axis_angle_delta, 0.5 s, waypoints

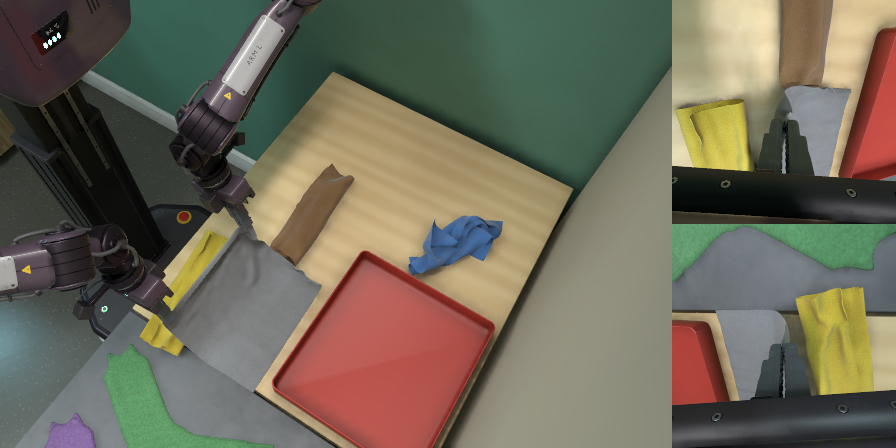R 374 -213 922, 37 -1 -93, -93 0 -37, 2. L 375 22 922, 37 0 -93, 93 0 37, 3. Base. Camera 817 -381 1957, -24 42 -88, 85 53 2

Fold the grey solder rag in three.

right position: 0.4 -0.4 -2.2; rotation: -0.02 1.00 0.08 7.4; gripper: 0.0
left position: 0.3 -0.3 -2.2; rotation: -0.06 0.99 0.11 7.7; gripper: 0.6
base: 0.0 0.0 0.0
